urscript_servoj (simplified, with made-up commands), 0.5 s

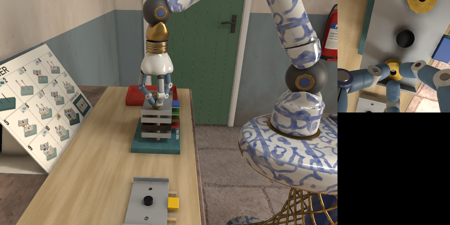R joints 26 22 40 102 -16 62 -149, 497 44 163, 0 0 -100, -98 20 0, 15, tips 0 -14 145, 13 8 145, -15 8 145. Torso joints 527. Base. Camera 440 758 487, 3 -89 -45, -100 -4 2
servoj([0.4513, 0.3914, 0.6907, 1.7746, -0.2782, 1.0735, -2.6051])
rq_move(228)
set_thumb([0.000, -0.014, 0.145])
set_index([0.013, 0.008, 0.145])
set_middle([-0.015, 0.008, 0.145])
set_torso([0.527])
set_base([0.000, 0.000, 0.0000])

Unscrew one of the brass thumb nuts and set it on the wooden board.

servoj([0.3463, 0.3585, 0.5553, 1.7707, -0.2181, 1.0693, -2.0007])
rq_move(199)
set_thumb([0.000, -0.025, 0.147])
set_index([0.021, 0.013, 0.146])
set_middle([-0.021, 0.012, 0.147])
set_base([0.000, 0.000, 0.0002])
